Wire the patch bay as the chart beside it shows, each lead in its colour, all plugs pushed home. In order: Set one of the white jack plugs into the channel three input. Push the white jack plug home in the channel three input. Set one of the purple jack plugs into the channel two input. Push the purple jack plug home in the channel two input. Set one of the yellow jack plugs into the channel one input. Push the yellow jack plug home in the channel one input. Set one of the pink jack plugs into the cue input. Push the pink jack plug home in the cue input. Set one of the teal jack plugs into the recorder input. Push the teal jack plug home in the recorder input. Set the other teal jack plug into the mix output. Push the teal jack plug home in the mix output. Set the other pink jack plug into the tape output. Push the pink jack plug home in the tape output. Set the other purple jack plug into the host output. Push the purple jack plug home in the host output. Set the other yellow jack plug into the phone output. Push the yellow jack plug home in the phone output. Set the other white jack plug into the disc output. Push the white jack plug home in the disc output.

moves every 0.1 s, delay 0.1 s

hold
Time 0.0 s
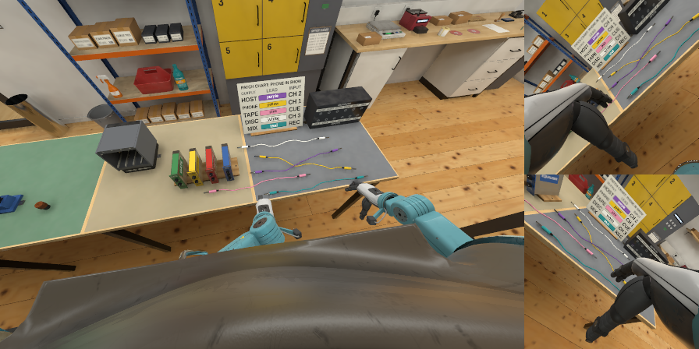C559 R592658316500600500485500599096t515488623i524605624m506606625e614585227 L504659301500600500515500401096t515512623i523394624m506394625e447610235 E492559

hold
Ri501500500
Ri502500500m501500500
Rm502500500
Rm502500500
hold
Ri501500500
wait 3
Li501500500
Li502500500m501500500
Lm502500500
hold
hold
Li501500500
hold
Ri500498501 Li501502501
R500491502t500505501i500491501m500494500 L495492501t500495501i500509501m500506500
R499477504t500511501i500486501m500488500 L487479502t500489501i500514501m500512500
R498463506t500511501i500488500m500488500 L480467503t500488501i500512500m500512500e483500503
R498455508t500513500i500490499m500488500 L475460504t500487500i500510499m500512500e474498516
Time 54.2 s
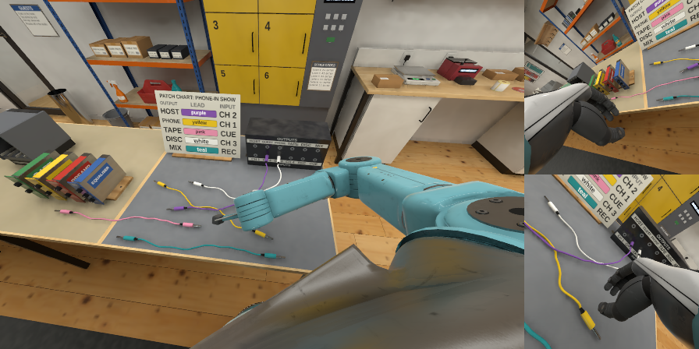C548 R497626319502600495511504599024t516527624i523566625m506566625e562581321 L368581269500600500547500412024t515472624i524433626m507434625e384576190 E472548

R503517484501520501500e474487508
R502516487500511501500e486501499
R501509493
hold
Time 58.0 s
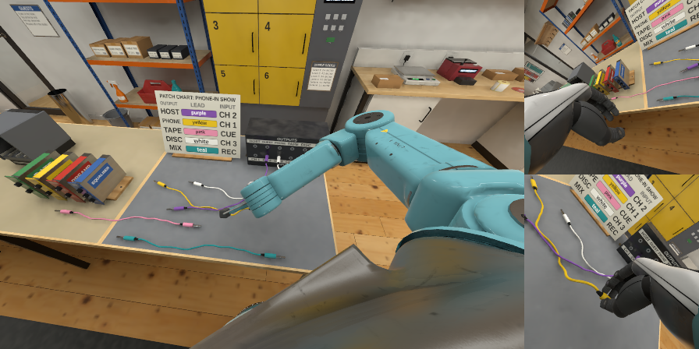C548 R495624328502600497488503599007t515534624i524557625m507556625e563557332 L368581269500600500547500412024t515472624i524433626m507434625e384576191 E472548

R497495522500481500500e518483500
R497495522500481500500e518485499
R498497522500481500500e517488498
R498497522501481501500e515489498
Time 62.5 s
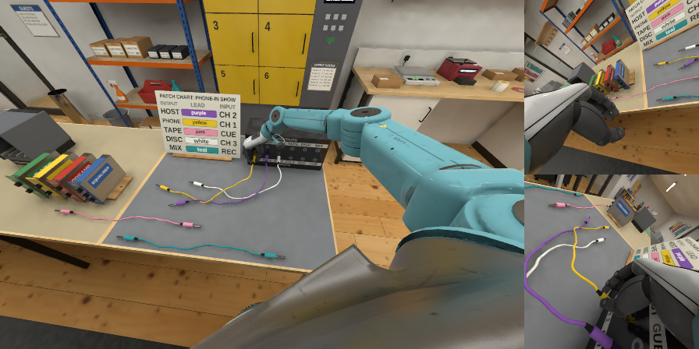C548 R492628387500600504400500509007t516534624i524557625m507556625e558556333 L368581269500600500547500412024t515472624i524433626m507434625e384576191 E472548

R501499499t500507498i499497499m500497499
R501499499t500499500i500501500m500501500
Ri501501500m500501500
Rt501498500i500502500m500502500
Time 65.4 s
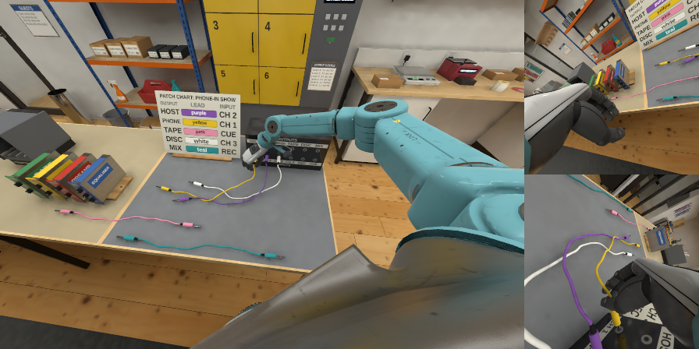C548 R493630379504594533407515467003t515538625i524557626m506556626e565553333 L368581269500600500547500412024t515472624i524433626m507434625e384576191 E472548

R501500504t500505500i499492499m500500499
R502500507t500506498m500496498
R502500509t501516493i497488495m499490495
R502500510t502525488i495484493m499484493
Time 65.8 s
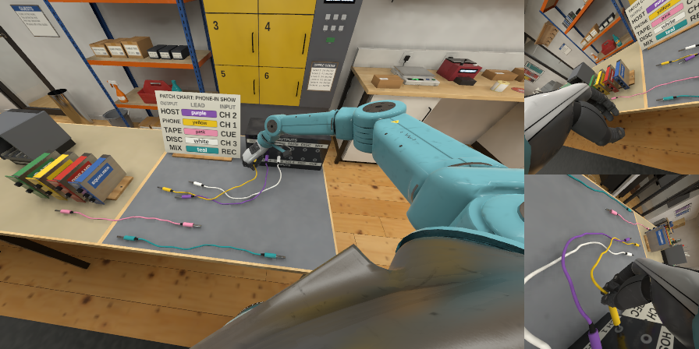C548 R493630380504594533407515467000t516542625i525554627m506555626e564553334 L368581269500600500547500412024t515472624i524433626m507434625e384576191 E472548

R502500512t502527486i495484492m499483491
R502499513t501525487
R502499514t501524488i495486494
R503498515i492488495
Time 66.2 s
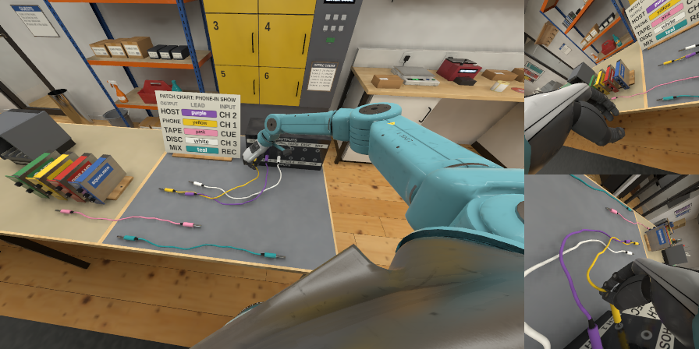C548 R493630381504595532407515466000t519548622i528550625m503553626e562554334 L368581269500600500547500412024t515472624i524433626m507434625e384576191 E472548

R503498515m502486492
R502498513
R502496513i496484493
R501496513t503519490
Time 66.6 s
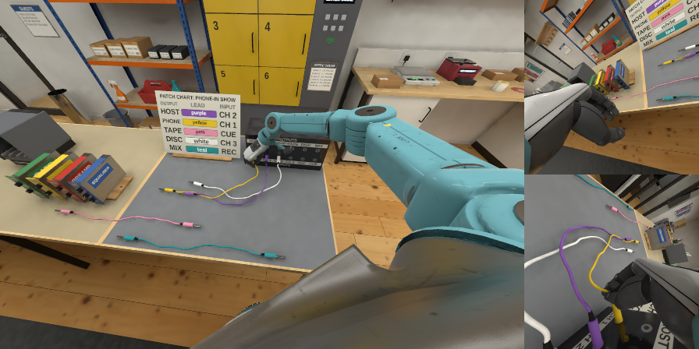C548 R493631384504595532407515466000t516550621i523554626m505552625e560555334 L368581269500600500547500412024t515472624i524433626m507434625e384576191 E472548

R501496513
hold
Ri492486494
hold
R502496510
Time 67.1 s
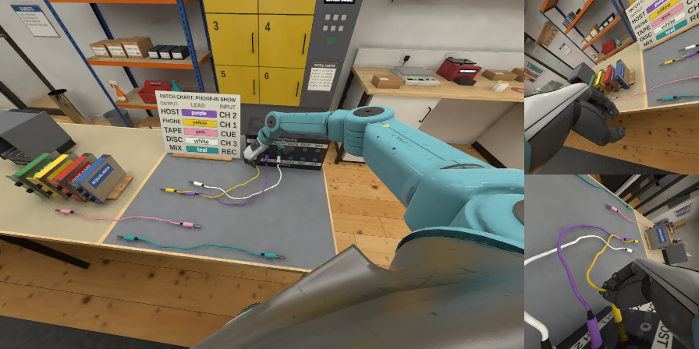C548 R493631384504595532407515466000t519549622i528552626m506552625e559556334 L368581269500600500547500412024t515472624i524433626m507434625e384576191 E472548

R501496505
R500496500t500518491m499487493
R500496499t499509495i494492496m500493495
Rt498492501i496504499m500505499
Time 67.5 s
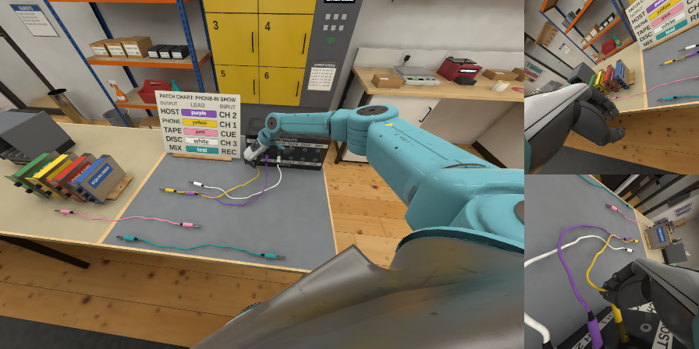C548 R494631383504594533407516467000t518549622i527552626m506552625e561555333 L368581269500600500547500412024t515472624i524433626m507434625e384576190 E472548

Rt497479503i498515501m500514500
Rt498477503i499512500m500515500
Rt498481502i499512499m500512500
Rt500493500i499505499m500504500
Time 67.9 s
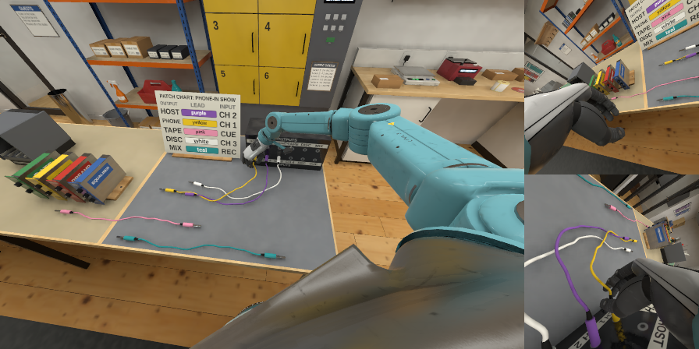C548 R493630384504594534407515467019t515531624i524564626m507565625e562554333 L368581269500600500547500412024t515472624i524433626m507434625e384576191 E472548

Rt500499500i500502500
hold
Rm500499500
Ri500499500
R500496498
R500491495
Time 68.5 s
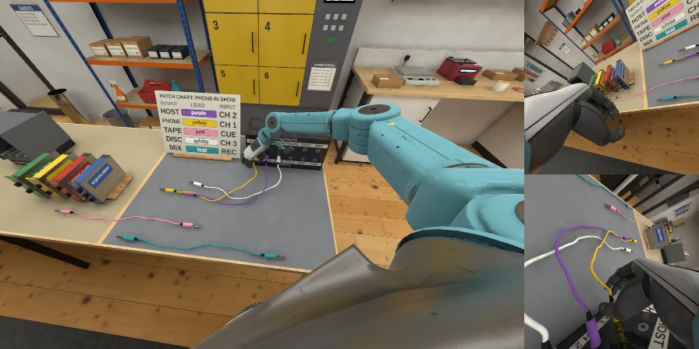C548 R493630383504594534407515467025t515527624i524567625m507567625e562554333 L368581269500600500547500412024t515472624i524433626m507434625e384576191 E472548

R499485490
R497481483
R493481474500503500500e514479501
R487483467499507500500e510477501
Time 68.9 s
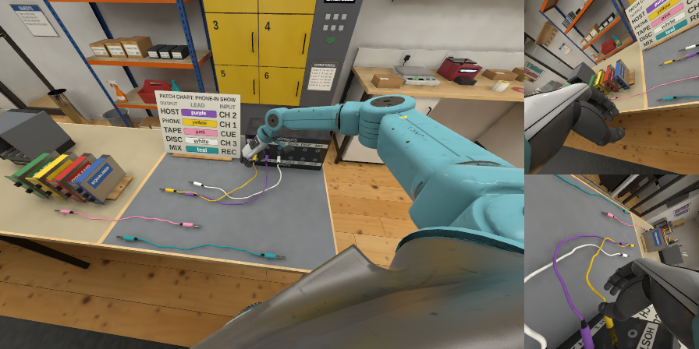C548 R492623378504594534407515468024t515527624i524566625m507567625e566550333 L368581269500600500547500412024t515472624i524433626m507434625e384576190 E472548

R480489466497515500500e499479502
R475496468496523501500e489487503
R472500471495528502500e483498503
R471502474495530502500e480506502
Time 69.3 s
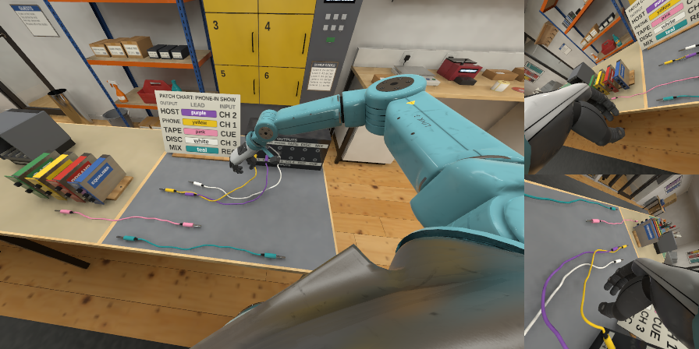C548 R484619363511595529401514492024t515527624i524566625m507567625e566542334 L368581269500600500547500412024t515472624i524433626m507434625e384576191 E472548

R471503476495531503500e475508502
R472503478495531503500e473510501
R473503479496531504500
R474504479497531504500
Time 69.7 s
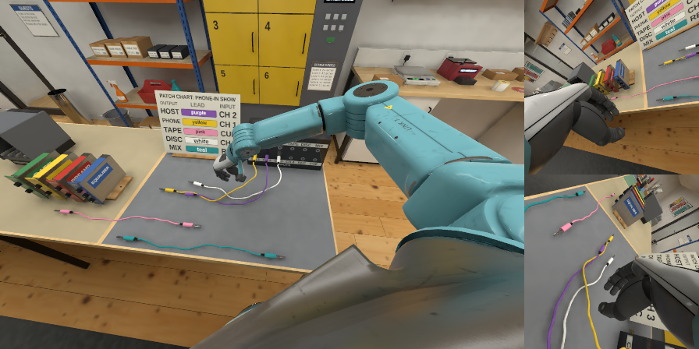C548 R472620353518597515407512535024t515527624i524566625m507567625e556545335 L368581269500600500547500412024t515472624i524433626m507434625e384576191 E472548

R475504479497531504500
R474503479497531504500
R474503478498531505500
R475504478499531505500e463512489
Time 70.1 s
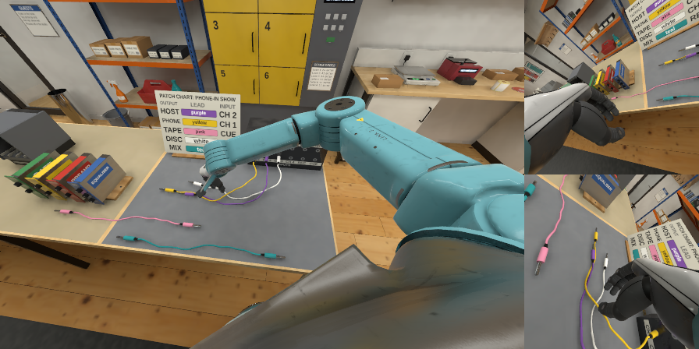C548 R461622343516599502432509573024t515527624i524566625m507567625e543551333 L368581269500600500547500412024t515472624i524433626m507434625e384576191 E472548

R475504478499530505500e461511486
R473504477500530505500e459513482
R472506475500530505500e457515477
R471507474501530505500
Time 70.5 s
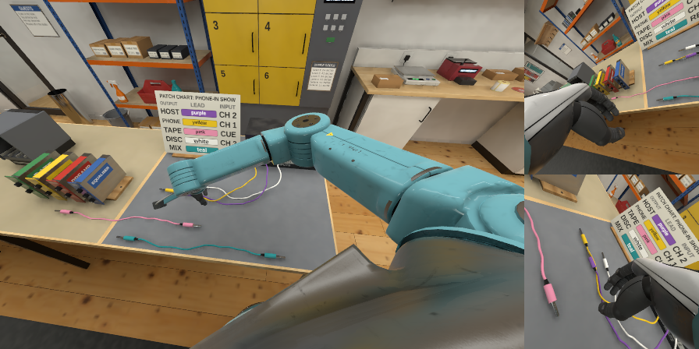C548 R449624333508600496470507595024t515527624i524566625m507567625e526557327 L368581269500600500547500412024t515472624i524433626m507434625e384576191 E472548

R471510475502528505500e458521466
R473515475502524504500e462523462
R479518480501515502500
R485518486
